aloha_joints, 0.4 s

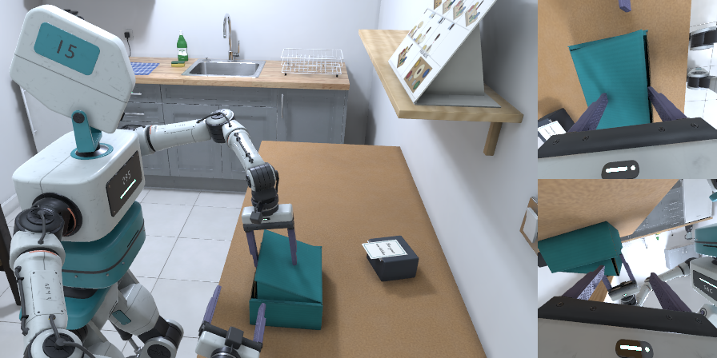R joints 69 59 -99 76 5 74 -97, 467 -174 925, 0 100 0, -92 0 39, 105. L joints 104 6 -103 73 99 -80 -24, 537 -2 918, 15 1 -99, -99 -1 -15, 93. Torso joints 311. Base. Camera 619 -949 1673, -9 88 -47, 99 11 0
[1.808, 0.113, -1.798, 1.276, 1.720, -1.395, -0.422, 0.73, 1.204, 1.037, -1.723, 1.330, 0.080, 1.284, -1.691, 0.82, 0.311, 0.000, 0.000, 0.000]

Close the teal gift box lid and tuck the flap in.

[1.808, 0.129, -1.815, 1.336, 1.680, -1.356, -0.373, 0.72, 1.225, 1.033, -1.756, 1.328, 0.097, 1.286, -1.703, 0.82, 0.311, 0.000, 0.000, 0.000]
